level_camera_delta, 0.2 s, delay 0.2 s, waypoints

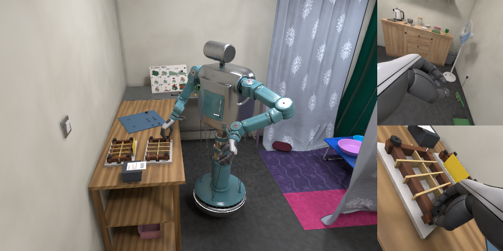R -167 957 1636, 1 100 -1, -89 0 -46, 16, tips 8 32 123, 24 63 125, 6 64 124. L 154 799 1109, -76 57 -32, -39 0 92, 13, tips 15 -33 124, 21 -61 125, 4 -61 125. Base. Camera 1020, -1 47 88, 100 1 0

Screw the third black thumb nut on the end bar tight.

R499499500501506501485t515528489i499488496m499487495 L501500500500500500499t500500500i500500500m500501500 B500501500
